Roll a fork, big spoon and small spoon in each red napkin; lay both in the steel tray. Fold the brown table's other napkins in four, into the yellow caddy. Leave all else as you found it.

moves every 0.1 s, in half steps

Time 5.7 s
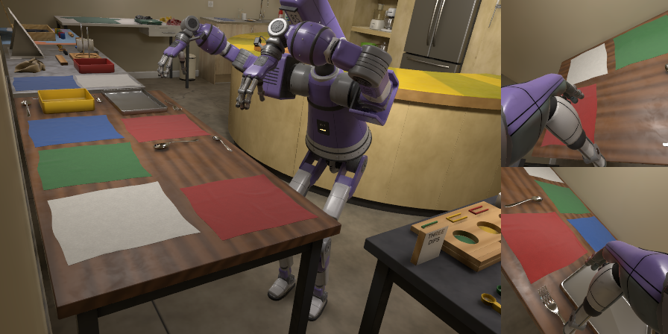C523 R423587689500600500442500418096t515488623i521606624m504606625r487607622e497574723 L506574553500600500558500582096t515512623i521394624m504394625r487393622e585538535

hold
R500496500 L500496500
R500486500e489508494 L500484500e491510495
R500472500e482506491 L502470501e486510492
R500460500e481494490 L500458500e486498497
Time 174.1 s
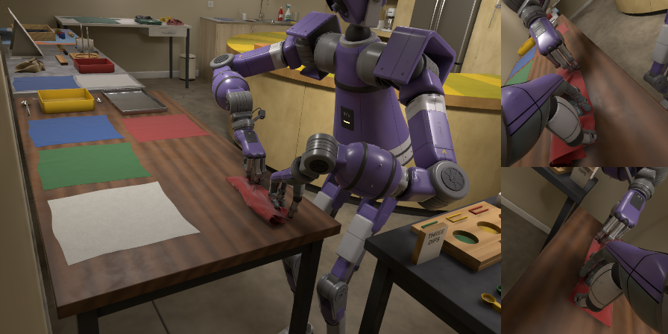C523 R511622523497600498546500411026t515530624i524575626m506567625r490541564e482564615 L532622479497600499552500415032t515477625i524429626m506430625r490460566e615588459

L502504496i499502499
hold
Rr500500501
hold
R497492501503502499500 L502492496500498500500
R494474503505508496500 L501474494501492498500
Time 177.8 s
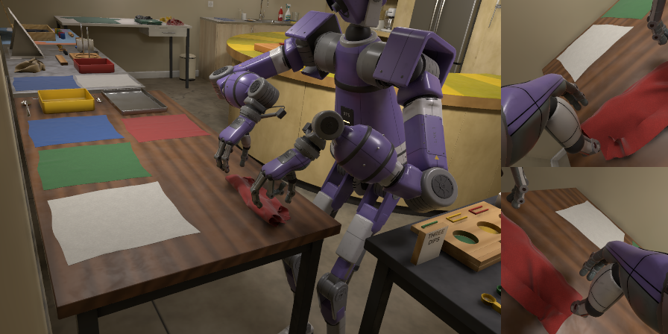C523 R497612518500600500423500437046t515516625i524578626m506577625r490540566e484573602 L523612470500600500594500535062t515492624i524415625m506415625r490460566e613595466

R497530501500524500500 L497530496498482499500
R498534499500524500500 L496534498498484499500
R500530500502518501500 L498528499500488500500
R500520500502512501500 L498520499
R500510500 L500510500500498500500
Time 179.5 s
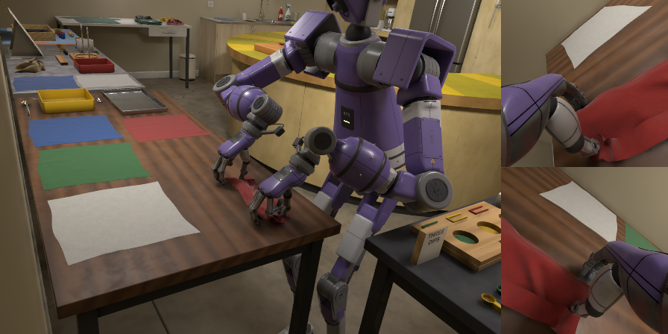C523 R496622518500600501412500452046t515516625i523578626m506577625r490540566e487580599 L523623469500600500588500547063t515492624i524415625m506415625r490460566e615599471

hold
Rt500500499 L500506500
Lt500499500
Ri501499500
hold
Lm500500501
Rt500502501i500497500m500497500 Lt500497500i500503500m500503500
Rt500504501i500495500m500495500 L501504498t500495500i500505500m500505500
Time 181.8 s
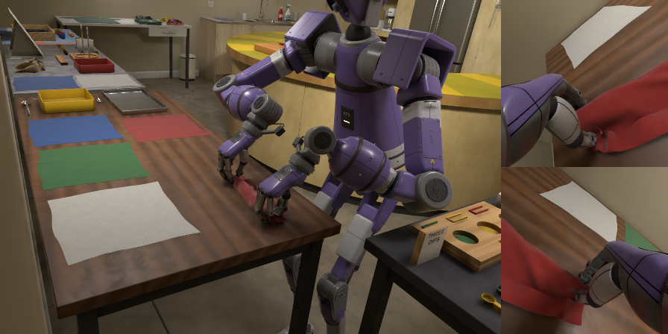C523 R496622518500600501412501452003t514534625i525552626m506553626r490540566e487580599 L523623469501600500588499547027t514480625i524439626m506439625r490460566e614599471

Rt501507500m500494500 L501504498t501493500i500506500m500505500
Rt501505499i499497499m500498499 Lt501492500i500506500m500505500
Rt502512496i498495498m499495497r500501498 Lt500492500i500506500m500505500
Rt502518494i497491497m499492496r500500497 Lt500492500i500506500m500505500
Rt502519493i496490496m499491495r500500497 Lt500492499i500507499m500505500
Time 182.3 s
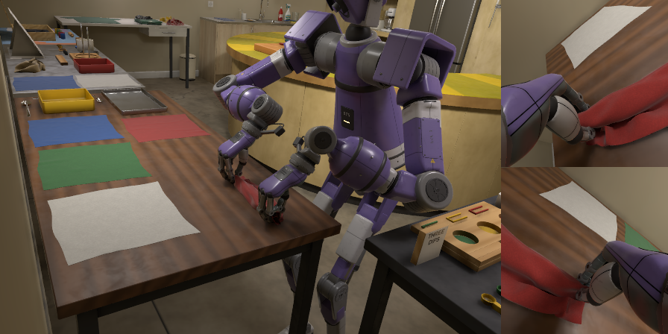C523 R496622518500600501412500452000t514536625i525549625m506551626r490540564e487580599 L523622469500600500588500547010t515472625i524447626m506447625r490460566e615599471

Rr500500497 Lt500492499i500507498m500505500
Rr500500497 Lt500492499m500505499
Rr500500497 Lm500504500
Rr500500497 Lt501494499i499502500m500502499
R499506502r500501497 Lt501489496i498505498m500504497r500500498
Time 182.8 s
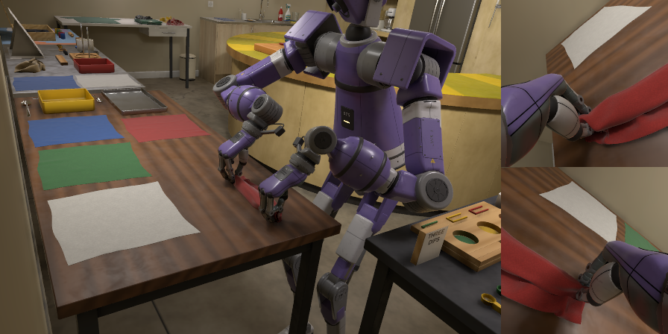C523 R496622518500600501412500452000t514536625i524549625m506550626r490540560e487580599 L523622469500600500588500547000t514467625i525451625m506452626r490460566e615599471

Rr500501497 Lt502483495i497508497m499507496r500500497
R499504502 Lt502483495i497508497m499508496r500500497
Rr500501498 Lt502483495r500500497
L498506499r500500497
R500506500r500502499 Lr500500497
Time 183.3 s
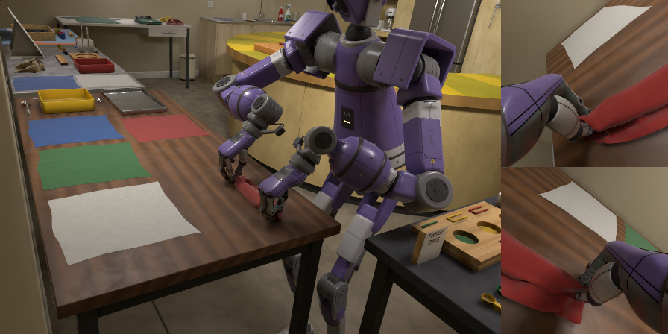C523 R496622518500600501412500452000t514536625i524549625m506550626r490542556e487580599 L523622469500600500588500547000t515466625i524453624m506452625r490460562e615599471

Lr500500497
L500504500r500499497
R500504500
Lr500499498
L500506500r500499498
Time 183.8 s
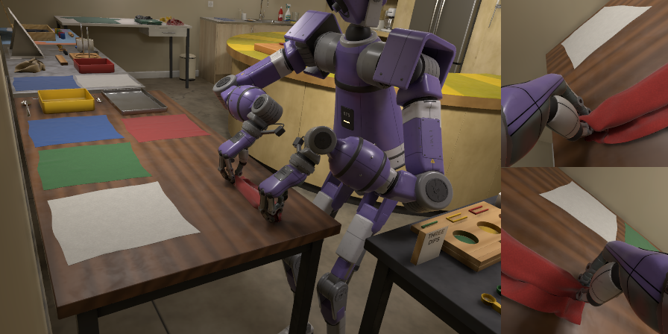C523 R496622518500600501412500452000t514536625i524549625m506550626r490543555e487580599 L523622469500600500588500547000t514466625i524454624m506452625r490459557e614599471

Rm499492496
Lr500499499
R499506502
L500504500
Rt503519494
R500504500
hold
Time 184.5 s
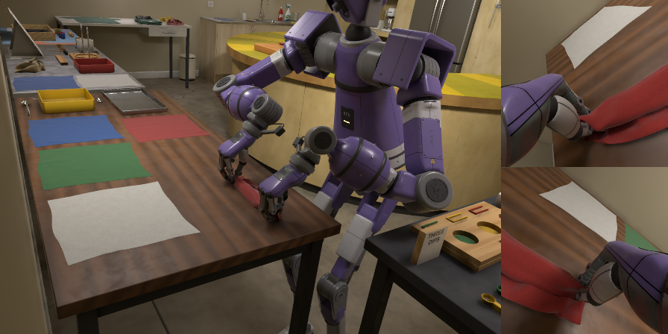C523 R496622518500600501412500452000t514536625i524549625m505550626r490543555e487580599 L523622469500600500588500547000t514466625i524454624m506452625r490457556e615599471

L500506500
hold
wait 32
R500502500 L500500500
R500496500 L500494500500498500500
R500490500498500499500 L498488499
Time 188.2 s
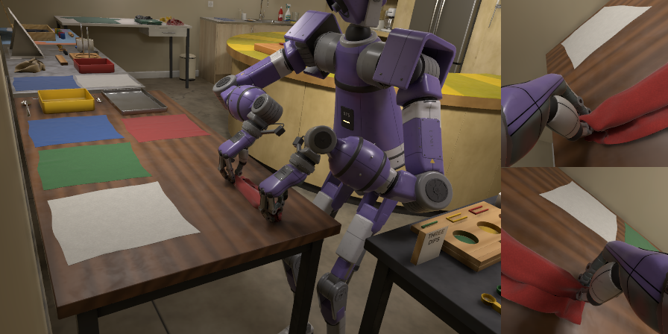C523 R496622518500600501412501452000t514536625i524549625m505550626r490543555e487580598 L523622469500600500588500548000t514466625i524453624m506452625r490457556e614599471

R498484499 L499482502
R498482499 L499480502
R498482499 L498480499
R498482499 L498480499
R497480496 L498480499
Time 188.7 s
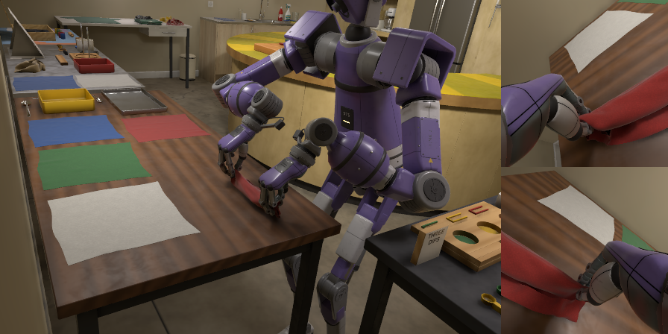C523 R496617517500600500412500452000t514536625i524549625m505550626r490543555e486578598 L522617469500600500588500548000t514465625i524453624m506452625r490457556e612599470

R497480496 L498480499
R496482498 L496480498
R495482497 L496482498
R493480496 L496482498
R495484497 L498486499
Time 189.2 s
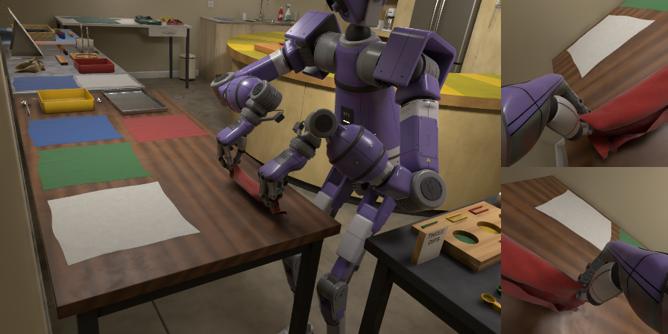C523 R495612517500600500412500452000t514536625i524549625m505550626r490543555e485576597 L521612469500600500588500548000t514465625i524453624m506452625r490457556e609597468

R498492499 L500492500
R500496500 L500496500
hold
hold
hold
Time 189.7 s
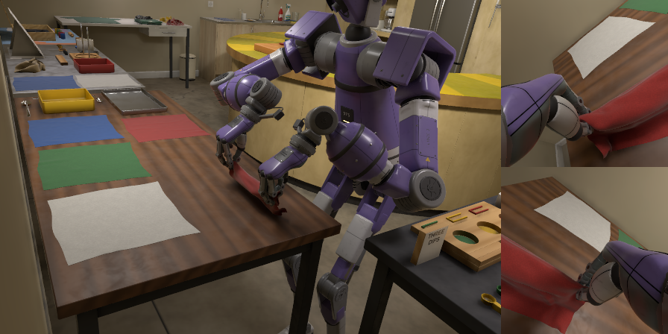C523 R494611516500600500412500452000t514536625i524549625m505550626r490543555e485576596 L521611469500600500588500548000t514465625i524453624m506452625r490457556e608597468

hold
hold
hold
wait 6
R493494501 L494492503
R486486504500498500500 L490486506500498500500
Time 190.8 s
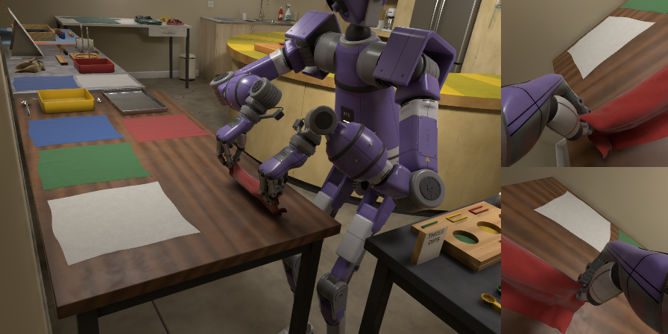C523 R494611516500600500412500452000t514536625i524549625m505550626r490543555e485576596 L521611469500600500588500548000t514465625i524453624m506452625r490457556e607597468

R480480507 L485480508500496500500
R476476507500496500500 L482476508500496500500
R475472505 L482472508500496500500
R476474503500496500500e487476511 L483474507500496500500
R477474501500496500500 L484474505500496500500
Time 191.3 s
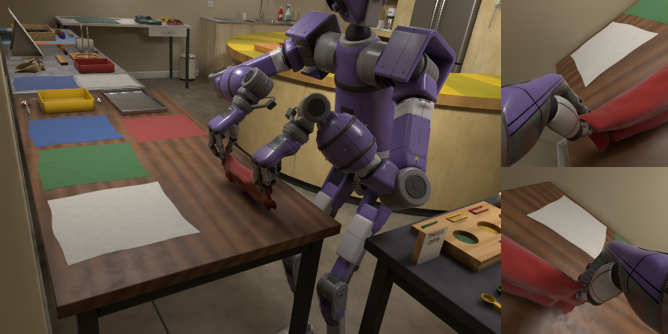C523 R488604518500600500414500449000t514536625i524549625m505550626r490543555e482571600 L516604471500600500586500551000t514465625i524453624m506452625r490457556e599596468

R475474500500496500500 L484474505500496500500
R475472500500494500500 L482474504500494500500
R476474498500492500500 L483474502500492500500
R475474496500492500500 L486474501500492500500
R478474495500494500500 L486474501500494500500
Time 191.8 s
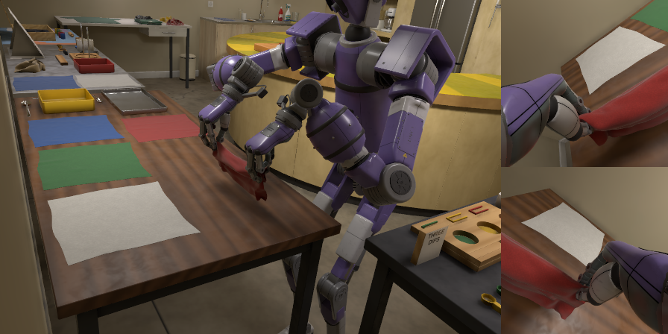C523 R481597517500600500417500444000t514536625i524549625m505550626r490543555e480566602 L512597472500600500583500556000t514465625i524453624m506452625r490457556e589594468

R481480497500496500500 L488480501500496500500
R488486496499496502500 L491486500500496500500
R495494497
hold
hold
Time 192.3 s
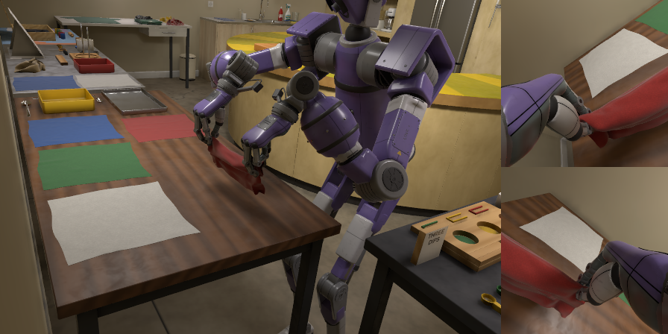C523 R478594516500600500418500442000t514536625i524549625m505550626r490543555e479564602 L510594472500600500581500558000t514465625i524453624m506452625r490457556e585593468

hold
hold
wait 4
B500499500
B500498500
B500498500
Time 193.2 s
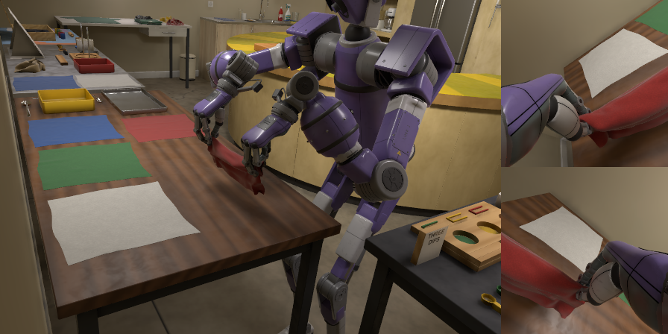C523 R478594517500600500418500442000t514536625i524549625m505550626r490543555e479564602 L510594472500600500581500558000t514465625i524453624m506452625r490457556e585593468

R499500502 B500498500
B500497500
B500497500
L499498502 B500496500
B500496499
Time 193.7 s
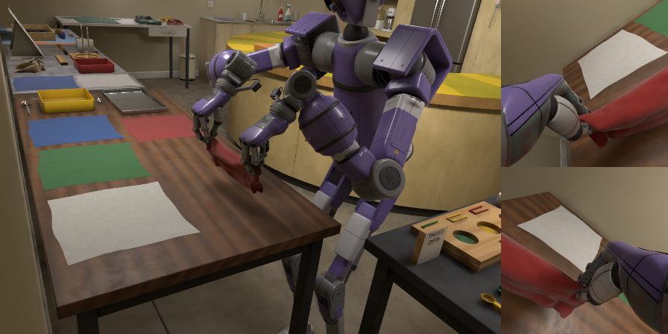C523 R477594518500600500418500442000t514536625i524549625m505550626r490543555e478564604 L509594474500600500581500558000t514465625i524453624m506452625r490457556e584593470

B500496499
B499496500
B499495500
B500495500
B500495500
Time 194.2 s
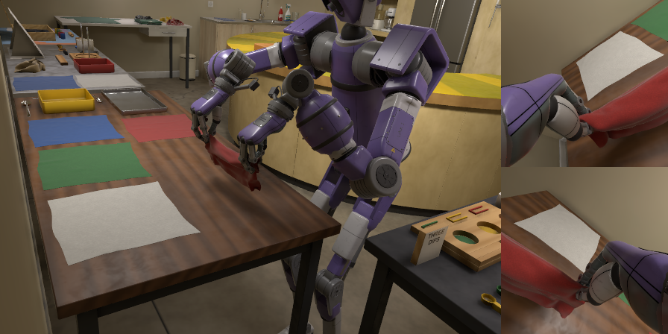C523 R476594521500600500418500442000t514536625i524549625m505550626r490543555e477564606 L507593476500600500581500558000t514465625i524453624m506452625r490457556e582593472

B500495500
B500495500
B500495500
B500494499
B500494499
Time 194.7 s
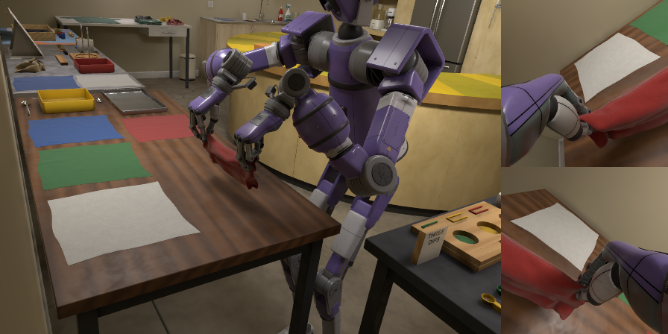C523 R474594523500600500418500443000t514536625i524549625m505550626r490543555e475564608 L505594479500600500581500558000t514465625i524453624m506452625r490457556e581593474

B500495500
B500495500
B500495500
L500500500 B500495500
B500495500
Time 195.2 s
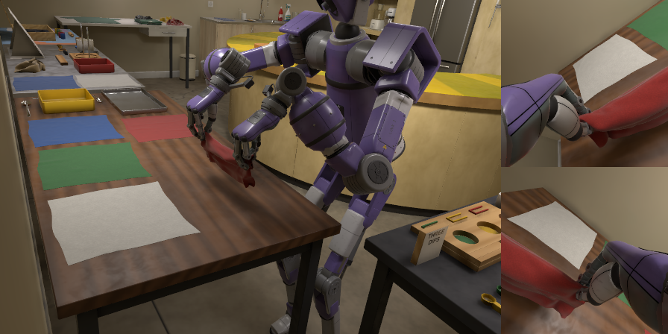C523 R472594525500600500418500443000t514536625i524549625m505550626r490543555e474564611 L504594481500600500581500558000t514465625i524453624m506452625r490457556e579593477

B500496499
B500496499
B500496500
B500496500
B500497500
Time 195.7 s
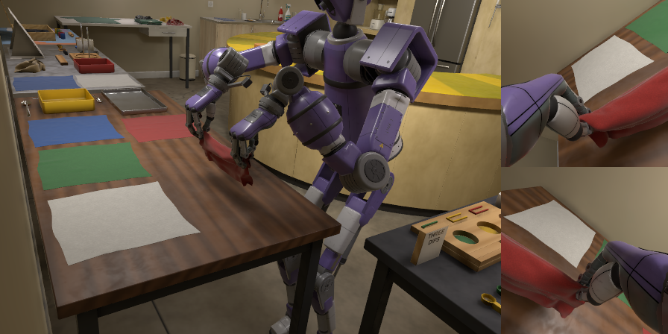C523 R471594528500600500418500443000t514536625i524549625m505550626r490543555e473564613 L502594483500600500582500558000t514465625i524453624m506452625r490457556e578593478

B500497500
B500497500
hold
B500498500
hold
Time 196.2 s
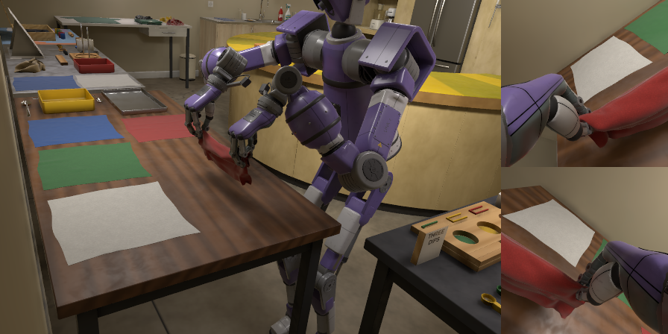C523 R470594528500600500418500443000t514536625i524549625m505550626r490543555e472564614 L502594484500600500582500558000t514465625i524453624m506452625r490457556e577593479

hold
hold
hold
B500499500
hold
